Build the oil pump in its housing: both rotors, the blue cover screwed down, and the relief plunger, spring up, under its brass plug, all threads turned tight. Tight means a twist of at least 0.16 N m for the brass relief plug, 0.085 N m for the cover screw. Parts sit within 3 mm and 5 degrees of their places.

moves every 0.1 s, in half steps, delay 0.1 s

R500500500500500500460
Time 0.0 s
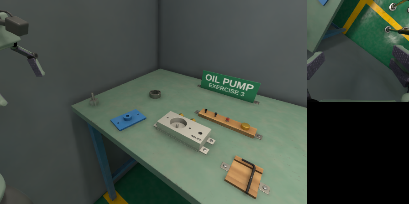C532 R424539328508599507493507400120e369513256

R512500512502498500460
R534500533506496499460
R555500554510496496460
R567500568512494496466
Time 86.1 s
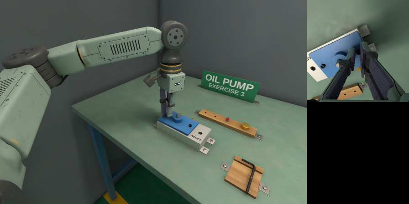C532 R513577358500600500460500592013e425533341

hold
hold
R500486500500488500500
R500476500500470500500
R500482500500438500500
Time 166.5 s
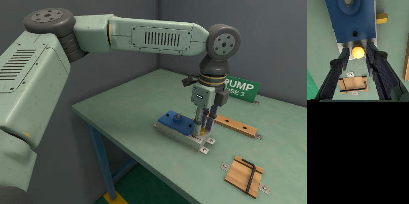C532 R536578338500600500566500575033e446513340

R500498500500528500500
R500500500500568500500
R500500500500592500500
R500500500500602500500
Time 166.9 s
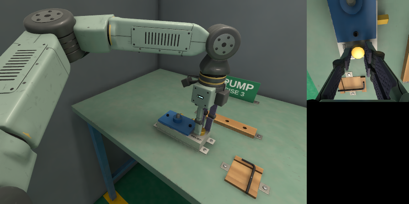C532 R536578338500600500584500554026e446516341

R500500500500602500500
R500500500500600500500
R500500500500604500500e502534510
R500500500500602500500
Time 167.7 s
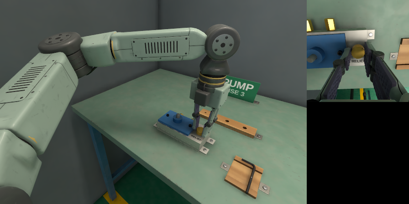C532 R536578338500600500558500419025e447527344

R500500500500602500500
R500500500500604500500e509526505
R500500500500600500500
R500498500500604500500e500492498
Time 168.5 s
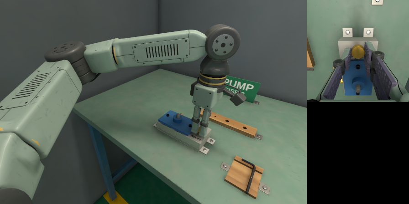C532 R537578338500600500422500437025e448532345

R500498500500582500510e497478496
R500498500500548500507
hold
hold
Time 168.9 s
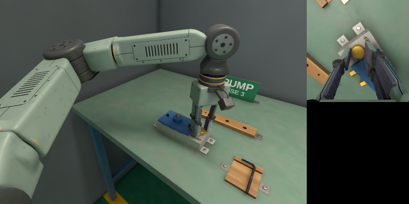C532 R536578338500600500402500480032e447529345

hold
hold
R500502500500462500500
R500502500500424500500
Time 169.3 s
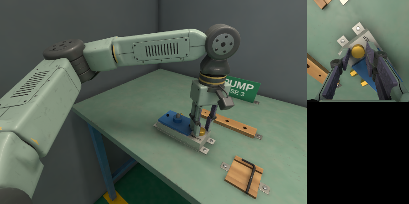C532 R537578338500600500405500470032e447529345

R500500500500404500500
R500498502500394500500
R500498500500392500500
R500500500500390500500
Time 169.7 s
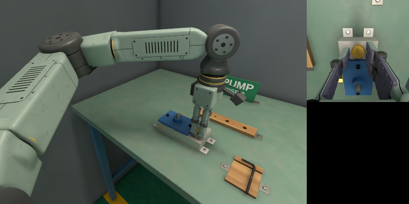C532 R537578338500600500452500412032e447524344

R498500500500392500500
R500500500500390500500
R500500500500394500500
R500500500500392500500
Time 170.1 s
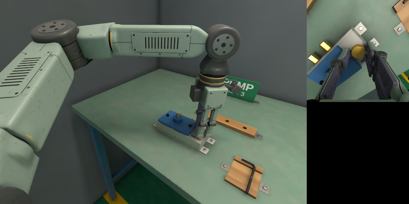C532 R537578338500600500529500404032e446518342

R498500500500390500500e497488496
R500500500500392500500e498500500
R500500500500390500500e500494498
R500500500500392500500e500506502
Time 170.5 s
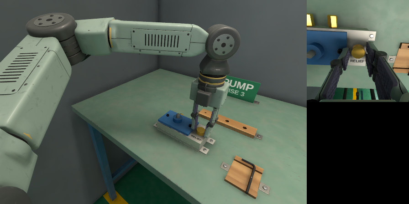C532 R536578338500600500590500456032e446515341

R500498498500392500500
R500500500500392500500e500500500
R500500500500390500500e500506502
R500500500500394500500
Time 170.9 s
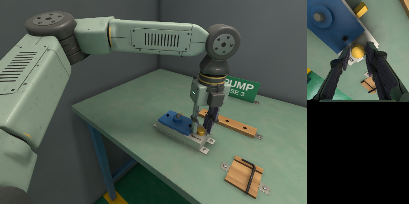C532 R536578338500600500594500535032e446516341

R500500500500410500500
R500500500500434500483e501484494
R500500500500482500500
R500500500500532500500
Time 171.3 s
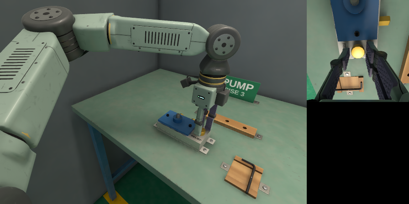C532 R536578338500600500569500572029e446513340

R500500500500574500500
R500500500500598500500
R500500500500608500500
R500500500500610500500
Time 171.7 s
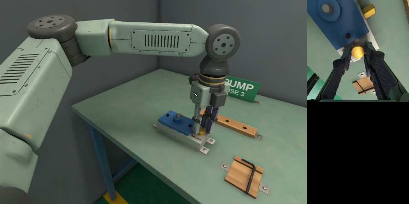C532 R536578338500600500599500515026e446518342

R500500500500612500500e500534510
R500500502500610500500
R500500502500610500500
R500500500500612500500
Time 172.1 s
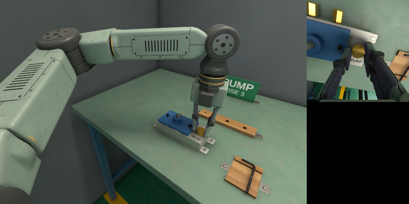C532 R536578338500600500578500438025e446524344

R500500500500612500500
R500500500500608500500
R500500500500610500500e505528505
R500500500500610500500
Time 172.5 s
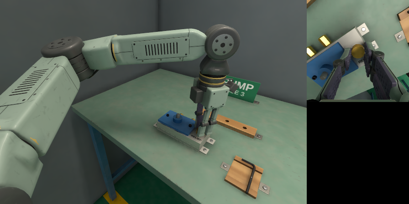C532 R536578338500600500507500400025e447530345

R500500500500610500500
R500500500500612500500e500488498
R500500500500612500500
R500500500500610500500
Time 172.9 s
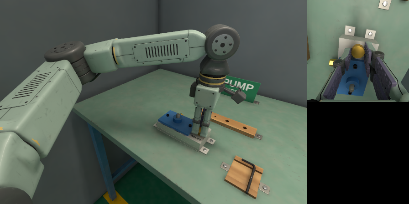C532 R536578338500600500431500428025e447530345

R500500500500600500500
R500500500500586500510e502498500
R500500500500552500507
R500500500500520500500
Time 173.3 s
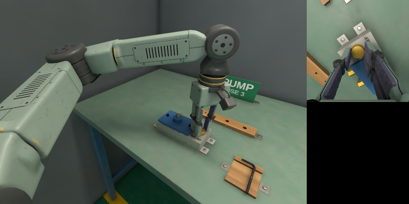C532 R536578338500600500402500479029e447531345

hold
hold
hold
R500500500500460500500
R500500500500422500500
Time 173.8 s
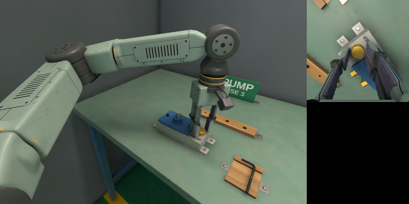C532 R536578338500600500403500477032e447531345

R500498500500402500500
R500500500500394500500
R500500500500390500500
R500500500500390500500
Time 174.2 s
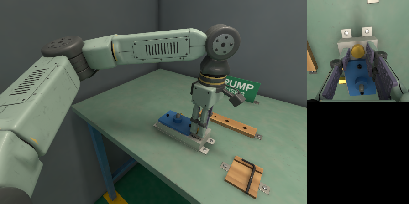C532 R537578338500600500444500417032e447526344

R500500500500392500500
R500500500500392500500
R500498500500392500500
R498500500500390500500
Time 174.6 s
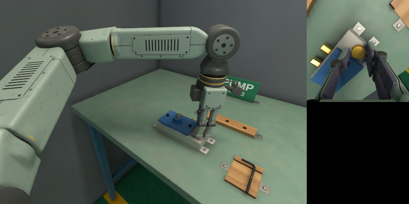C532 R537578338500600500521500402032e446520342

R500500500500388500500
R500500500500390500500e499478492
R500500500502392500500e498502500
R500500500500390500500
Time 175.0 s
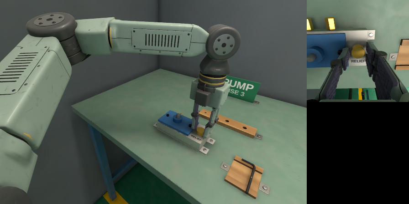C532 R536578338500600500586500449032e446516341

R500500500500392500500e497488496
R500498500500390500500e498504502
R500500498500390500500
R500502500500394500500e500502500
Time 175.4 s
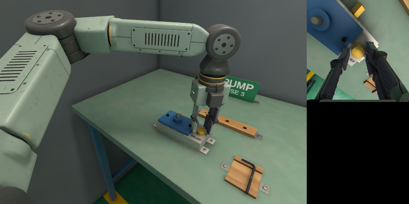C532 R536578338500600500596500528032e446515341

R500500500500410500500e501512504
R500500500500430500500
R500500500500460500500
hold
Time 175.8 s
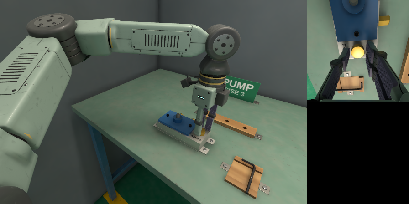C532 R536578338500600500562500579032e446515341

R500500500500498500500
hold
R500500500500500500483
hold
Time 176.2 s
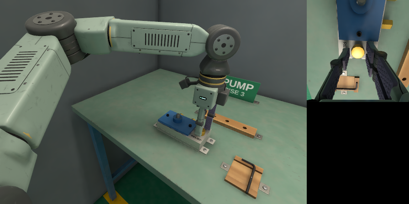C532 R536578338500600500561500579032e446515341

hold
hold
hold
hold
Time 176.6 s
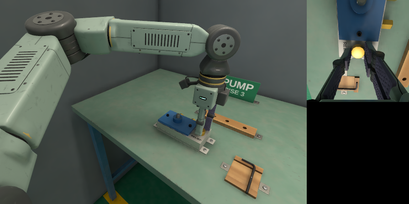C532 R536578338500600500561500579026e446515341

hold
hold
R500500500500506500500
R500500500500528500500
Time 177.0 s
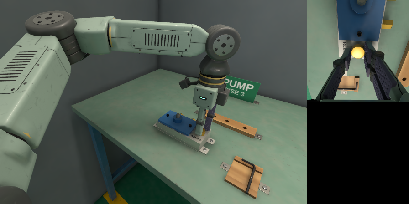C532 R536578338500600500562500578025e446515341

R500500500500554500500
R500500500500580500500e501526508
R500500500500600500500
R500498500500606500500
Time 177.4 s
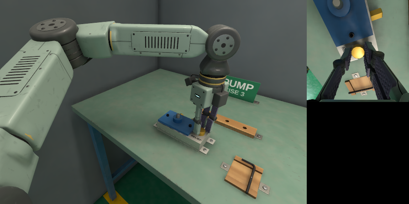C532 R536578338500600500594500534025e446520342

R500498500500608500500
R500498500500608500500
R500498500500608500500e503530508
R500498500500610500500
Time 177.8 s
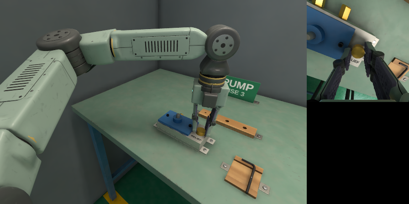C532 R536578338500600500590500456025e447525344

R500498500500612500500
R500498500500610500500
R500498500500608500500
R500498500500608500500
